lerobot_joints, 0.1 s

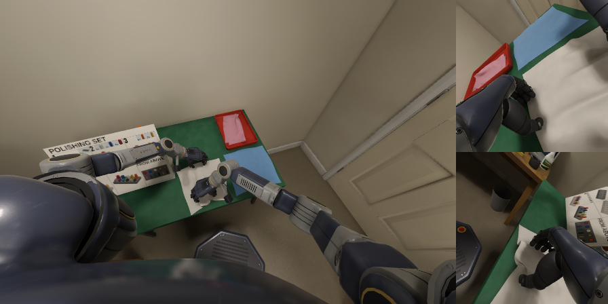R joints -9 35 -66 61 68 -59 -67, 302 168 27, -1 1 -100, -47 88 2, 64, tips 15 7 124, 21 86 125, 4 86 125, -13 87 122, -28 89 109. L joints 63 62 -119 66 -61 33 104, 471 262 15, 1 -1 -100, -54 84 -2, 44, tips 15 -17 124, 21 -76 125, 4 -76 125, -12 -77 121, -28 -79 109. Torso joints 686. Base. Head 12 56. Camera 103 17 755, 55 12 -83, 21 -98 0
{"right_j1.pos": -9.3, "right_j2.pos": 35.0, "right_j3.pos": -66.0, "right_j4.pos": 60.6, "right_j5.pos": 67.9, "right_j6.pos": -59.4, "right_j7.pos": -67.4, "right_grip.pos": 67, "right_thumb_x.pos": 14.7, "right_thumb_y.pos": 7.4, "right_thumb_z.pos": 124.2, "right_index_x.pos": 20.9, "right_index_y.pos": 86.4, "right_index_z.pos": 125.2, "right_middle_x.pos": 3.6, "right_middle_y.pos": 86.1, "right_middle_z.pos": 125.3, "right_ring_x.pos": -12.9, "right_ring_y.pos": 87.2, "right_ring_z.pos": 121.9, "right_little_x.pos": -27.5, "right_little_y.pos": 88.5, "right_little_z.pos": 109.4, "left_j1.pos": 62.8, "left_j2.pos": 61.7, "left_j3.pos": -119.2, "left_j4.pos": 66.1, "left_j5.pos": -61.4, "left_j6.pos": 32.6, "left_j7.pos": 104.0, "left_grip.pos": 46, "left_thumb_x.pos": 14.9, "left_thumb_y.pos": -16.7, "left_thumb_z.pos": 123.9, "left_index_x.pos": 20.9, "left_index_y.pos": -76.2, "left_index_z.pos": 125.0, "left_middle_x.pos": 3.6, "left_middle_y.pos": -76.1, "left_middle_z.pos": 125.1, "left_ring_x.pos": -12.5, "left_ring_y.pos": -77.0, "left_ring_z.pos": 121.5, "left_little_x.pos": -27.8, "left_little_y.pos": -78.7, "left_little_z.pos": 109.1, "t1.pos": 685.5, "forward.pos": 0.0, "left.pos": 0.0, "turn_left.pos": 0.0, "pan.pos": 12.0, "tilt.pos": 56.0}

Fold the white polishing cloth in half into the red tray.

{"right_j1.pos": -9.6, "right_j2.pos": 34.9, "right_j3.pos": -65.8, "right_j4.pos": 59.9, "right_j5.pos": 68.1, "right_j6.pos": -59.0, "right_j7.pos": -68.0, "right_grip.pos": 67, "right_thumb_x.pos": 14.8, "right_thumb_y.pos": 6.8, "right_thumb_z.pos": 124.2, "right_index_x.pos": 20.9, "right_index_y.pos": 86.9, "right_index_z.pos": 125.2, "right_middle_x.pos": 3.6, "right_middle_y.pos": 86.5, "right_middle_z.pos": 125.3, "right_ring_x.pos": -12.8, "right_ring_y.pos": 87.6, "right_ring_z.pos": 121.8, "right_little_x.pos": -27.4, "right_little_y.pos": 88.4, "right_little_z.pos": 109.5, "left_j1.pos": 62.8, "left_j2.pos": 61.7, "left_j3.pos": -119.2, "left_j4.pos": 66.1, "left_j5.pos": -61.4, "left_j6.pos": 32.6, "left_j7.pos": 104.0, "left_grip.pos": 47, "left_thumb_x.pos": 14.9, "left_thumb_y.pos": -16.4, "left_thumb_z.pos": 123.9, "left_index_x.pos": 20.9, "left_index_y.pos": -76.2, "left_index_z.pos": 125.0, "left_middle_x.pos": 3.5, "left_middle_y.pos": -76.3, "left_middle_z.pos": 125.1, "left_ring_x.pos": -12.4, "left_ring_y.pos": -76.7, "left_ring_z.pos": 121.4, "left_little_x.pos": -27.7, "left_little_y.pos": -78.9, "left_little_z.pos": 109.1, "t1.pos": 685.5, "forward.pos": 0.1, "left.pos": 0.0, "turn_left.pos": 0.0, "pan.pos": 12.0, "tilt.pos": 56.0}
